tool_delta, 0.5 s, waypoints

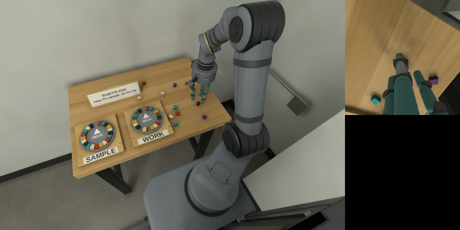R 131 635 536, 0 100 0, 100 0 2, 42. Base. Head -22 56. Camera 682, 0 83 56, 100 0 0

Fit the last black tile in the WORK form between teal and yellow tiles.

R495502513500500500488 B500500500 E500499
